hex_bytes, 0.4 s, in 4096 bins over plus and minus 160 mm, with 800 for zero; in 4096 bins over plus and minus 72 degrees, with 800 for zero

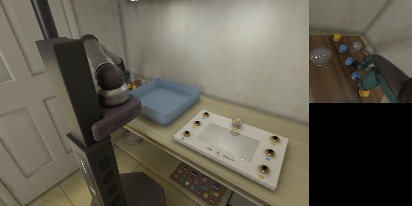R -295 542 1357, 0 100 0, 12 0 99, 29, tips 16 27 123, 23 71 125, 6 72 124, -10 40 65, -22 39 59. Base. Camera 606, -3 49 87, 100 5 0

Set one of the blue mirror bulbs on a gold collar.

8017F684C8008008009F27F07C580B8008027FA8007F580080A7FF80680B80080A800800800
